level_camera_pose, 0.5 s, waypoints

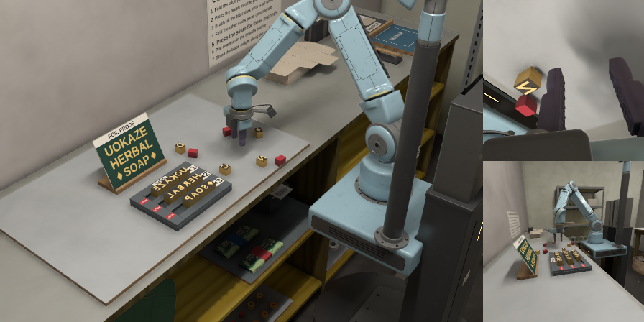R -1 987 1512, 0 100 0, -48 0 88, 38. Camera 1064, 0 57 82, 100 0 0
R500747628500600500452500588038

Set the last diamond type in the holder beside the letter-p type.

R513749653500600500466500594038
